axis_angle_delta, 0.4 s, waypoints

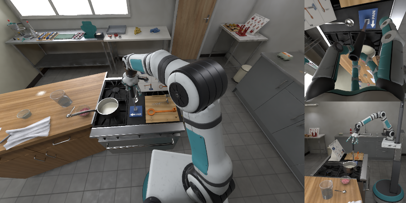R 559 430 354, 25 21 -95, -65 76 0, 23, tips 0 -19 146, 89 -29 145, 11 16 146, -12 16 146, -89 -29 145. Base. Head 8 52. Camera 17 200 908, 61 8 -79, 14 -99 0

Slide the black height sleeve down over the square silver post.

position: 0.0 0.0 -2.0; rotation: 0.71 -0.70 -0.10 0.2; gripper: 0.9; thumb: 0.0 1.7 -1.0; index: 0.1 0.0 0.0; middle: -0.9 -1.3 -0.8; ring: 0.8 -1.5 -0.9; little: 0.0 0.0 0.0
base: 0.0 -0.1 0.0
head: -0.2 0.0
